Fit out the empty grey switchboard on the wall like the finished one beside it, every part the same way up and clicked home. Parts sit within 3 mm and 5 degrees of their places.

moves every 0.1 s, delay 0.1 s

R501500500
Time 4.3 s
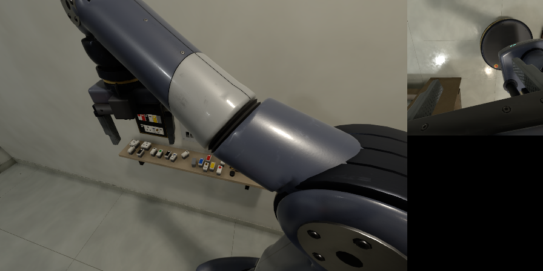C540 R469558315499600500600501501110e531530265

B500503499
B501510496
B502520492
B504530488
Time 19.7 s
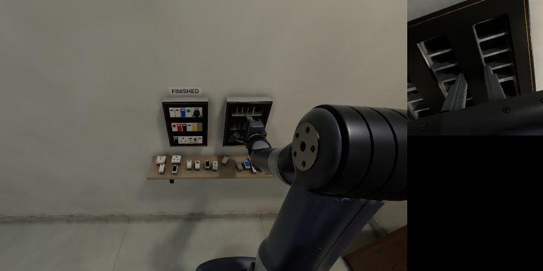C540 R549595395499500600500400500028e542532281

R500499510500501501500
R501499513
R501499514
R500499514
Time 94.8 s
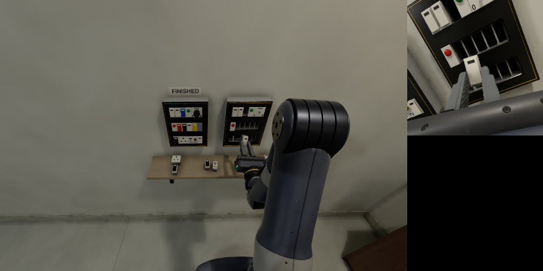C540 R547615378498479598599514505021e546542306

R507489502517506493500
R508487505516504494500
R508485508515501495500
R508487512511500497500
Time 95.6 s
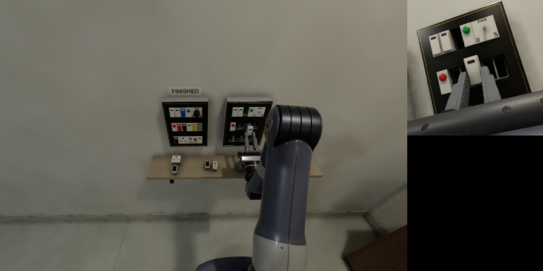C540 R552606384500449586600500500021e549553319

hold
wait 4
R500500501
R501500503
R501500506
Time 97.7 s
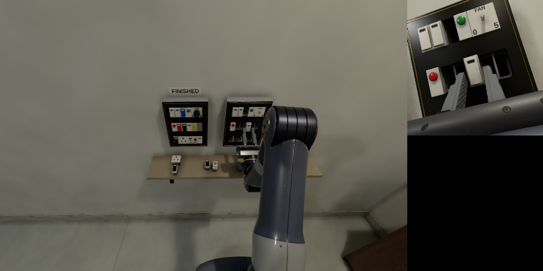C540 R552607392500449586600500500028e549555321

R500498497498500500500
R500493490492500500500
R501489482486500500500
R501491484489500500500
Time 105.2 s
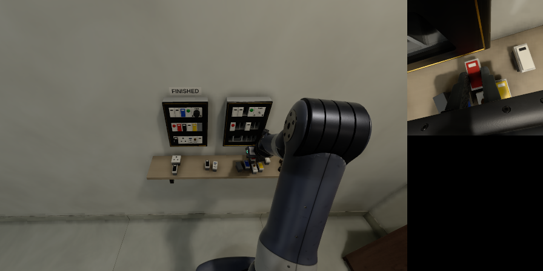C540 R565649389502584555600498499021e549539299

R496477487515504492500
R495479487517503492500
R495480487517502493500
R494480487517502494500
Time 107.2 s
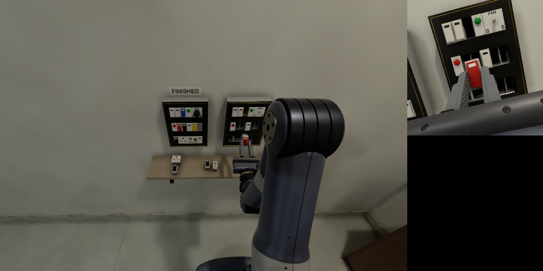C540 R544608372505471595600496493021e541541304

R493495521514495502500
R495497521510497501500
R498499518506499501500
R500499510503500500500
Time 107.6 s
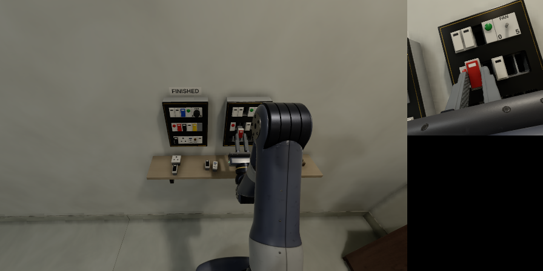C540 R541605381500452588600500500021e541550317

R500499503
hold
hold
hold
R501500501
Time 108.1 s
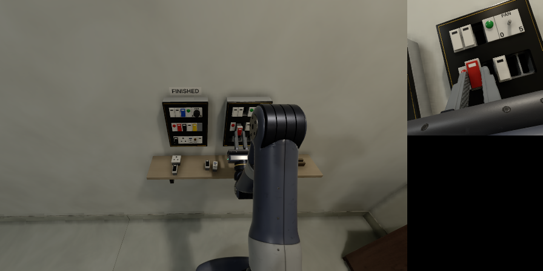C540 R541605384500450587600500500021e540552319

R501500505
R500499508
R500499510
R500499511
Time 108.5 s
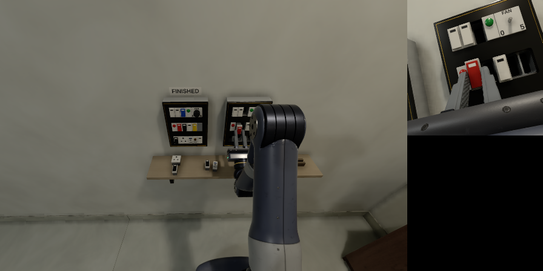C540 R541605387500450587600500500021e540552319

R501500511
R501498510501499500500
R501498507
hold
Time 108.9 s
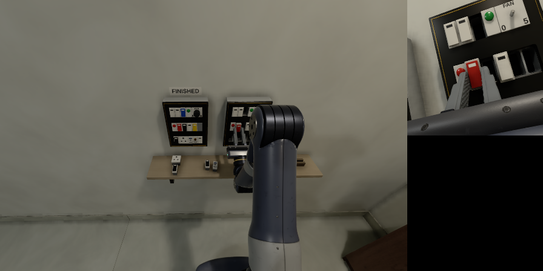C540 R541606391499450586600500501021e541553320

hold
hold
R501498501500501500510
R501498501500501500507
R500499500
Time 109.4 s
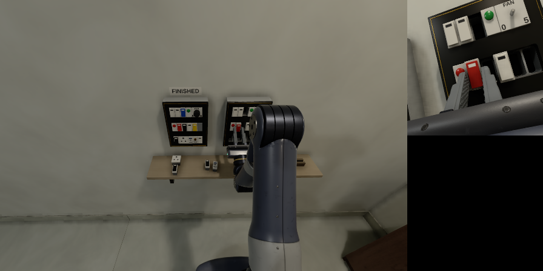C540 R541605391499450586600500501027e540553320

hold
R500498494496500500500
R500494485488500500500
R501493482487500500472
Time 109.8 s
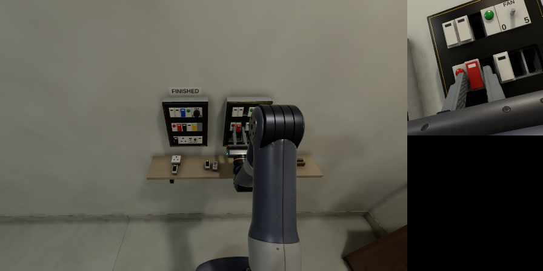C540 R541605391500452588600500500028e540552319

R501496489
hold
hold
hold
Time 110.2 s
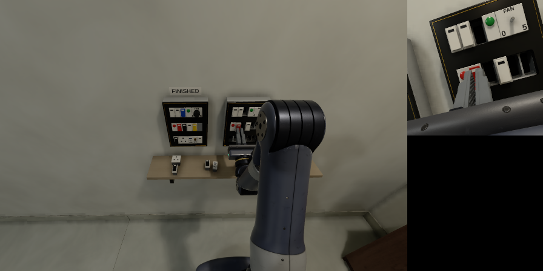C540 R541603386500462593600500500001e540544309

hold
R500500502
R500499506
R500499509
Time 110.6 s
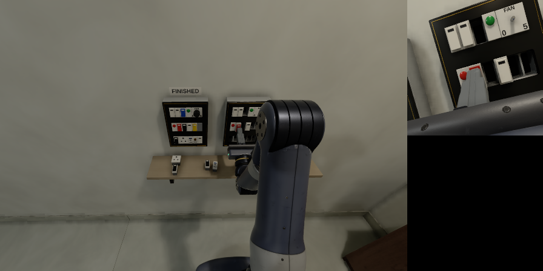C540 R541603387500462593600500500000e540545310

R501499509
R501500508
R501500511
R500499513
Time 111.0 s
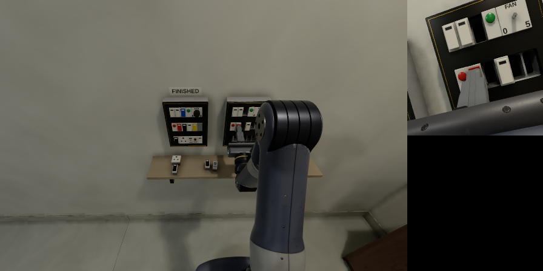C540 R541604390500462592600500500000e540545311

R500498514
R501499512
R501500510
R501500510499500500500
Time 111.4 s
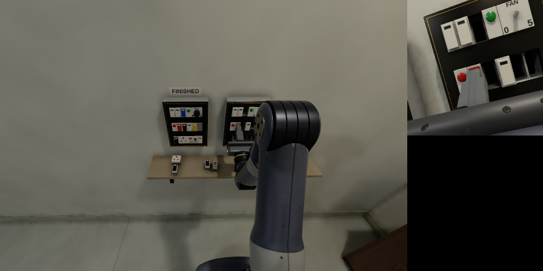C540 R541603392500462592600500501000e540546312

hold
hold
R501499500
R499500490499500500531
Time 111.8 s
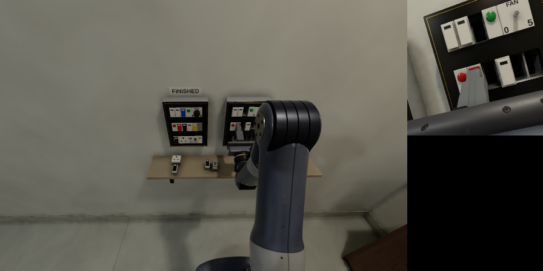C540 R541603392499462593600500501000e540546312

R491504479497500500500
R482508473494500501500
R477512478489498501500
R476513485484496501500
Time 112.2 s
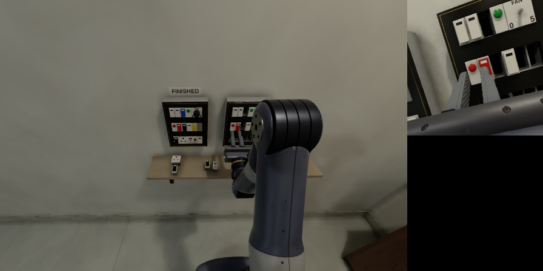C540 R535606383499469595600501501024e537543308

R478512490482494503500
R481510493483492505500
R483510494483491505500
R482510495483491505500
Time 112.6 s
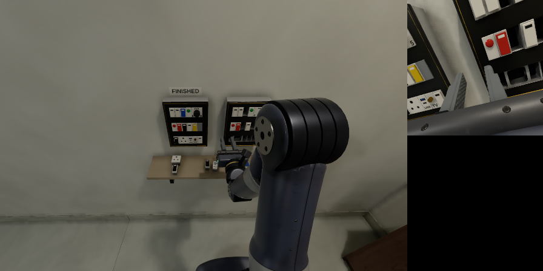C540 R526611380490493599599508510031e535537295

R479512494483493504500
R476514495482494503500
R475514495481494502500
R475514495481495502500
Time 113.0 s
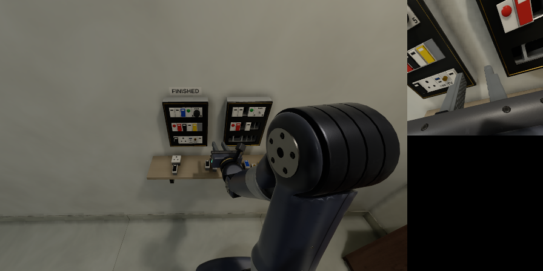C540 R516616378480517596597517517031e535532283

R475515495481496501500
R475515496480496500500
R475515496480496499500
R475514497480497498500
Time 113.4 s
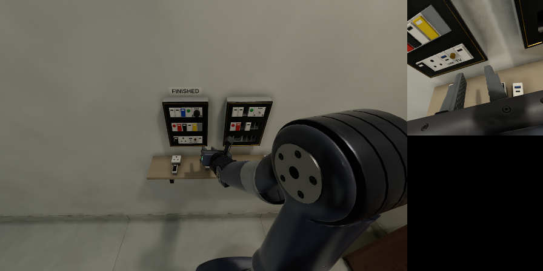C540 R505623376474543586596524517031e534531276

R475515497481498497500
R475515497481499497500
R474515497481499496500
R475515497481500495500
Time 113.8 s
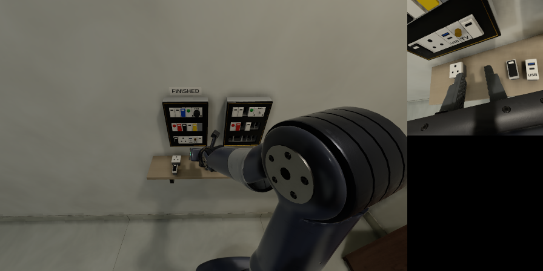C540 R494629375473567569596525513031e532531277

R476515497481501494500
R477515498482501493500
R479514498484502491500
R480513499485503489500
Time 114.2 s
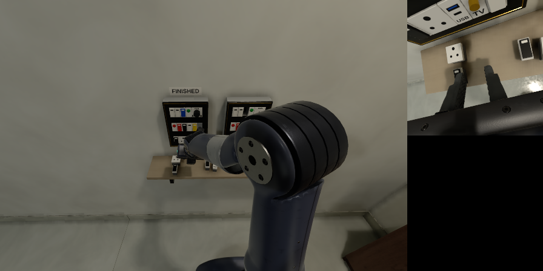C540 R483636374482585549598518506031e526534285

R480514499485503488500
R479515499485502489500
R476519500485501492500
R475522501487500496500
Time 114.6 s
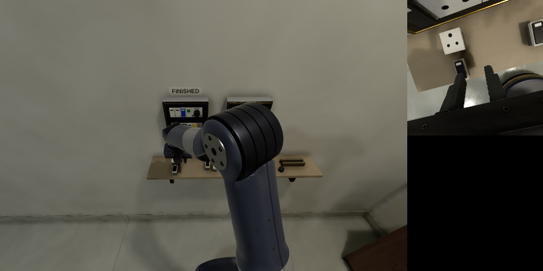C540 R474642374498596529600502500031e515540295

R480522503491500499500
R487517504495500500500
R494509502
hold
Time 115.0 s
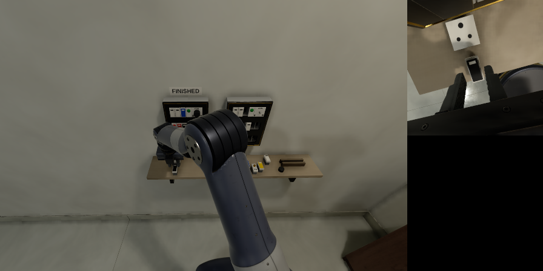C540 R466651375501599517600499500031e507549305

R501499499
hold
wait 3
R502499500
hold
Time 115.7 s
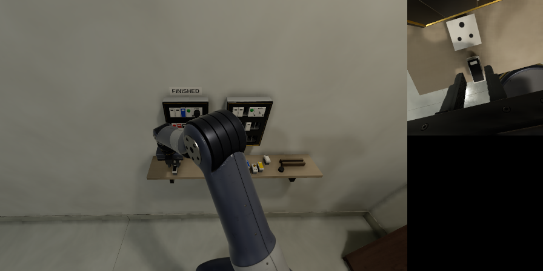C540 R466651375500599517600500500031e506549306

hold
hold
R501504499
R501509500
R501512500
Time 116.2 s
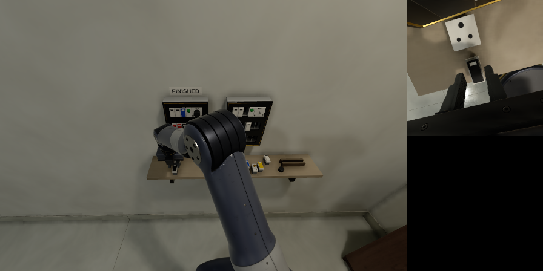C540 R466652375500599517600500500031e506549306

R501511500
R501507499
R501504499
hold
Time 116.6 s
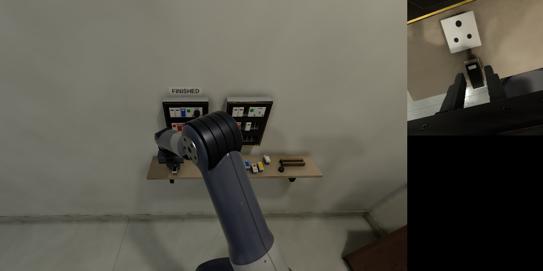C540 R466656376500599517600500500031e505551308

hold
R501499499500500500484
hold
hold
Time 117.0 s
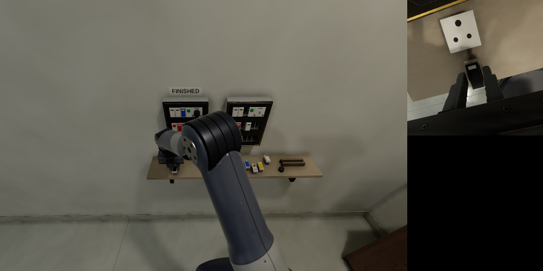C540 R466657376500599517600500500022e505551308

hold
hold
R501499500500500500491
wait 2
R501499499
R502497499
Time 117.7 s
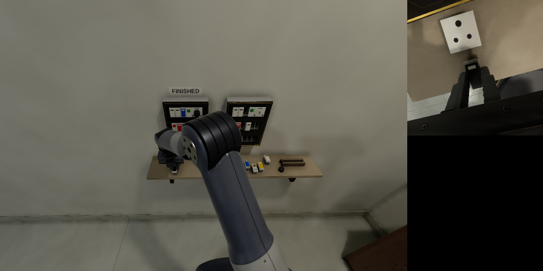C540 R466657376500599517600500500021e505552308

R505489498502500501500
R510480497504500501500
R518476497509500502500
R523478498513499505500
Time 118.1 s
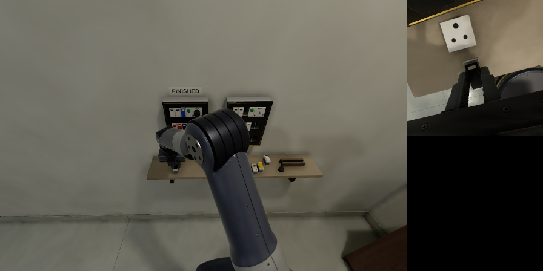C540 R469651375499598521600501500021e507548305

R524481499514498509500
R522485499514498511500
R521489500514497512500
R521489500515497512500
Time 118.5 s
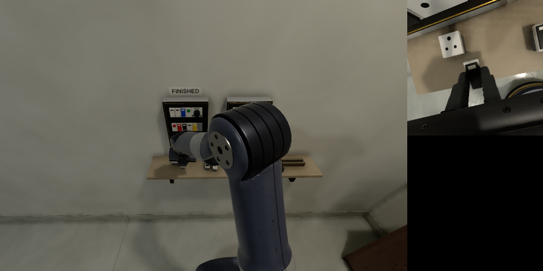C540 R478644375486590541599514504021e518539295

R523488500516498509500
R524488500518499507500
R526489501519500506500
R526489502519501505500
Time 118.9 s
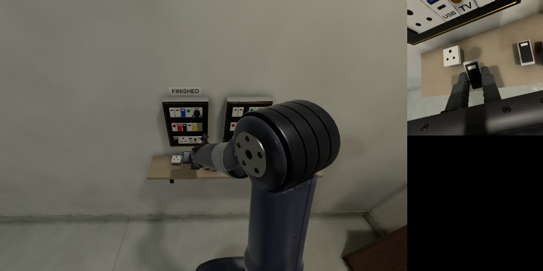C540 R488640375474574561596524512021e526535287

R527489502519501504500
R529488503520502503500
R528489503519503502500
R527490503519504500500
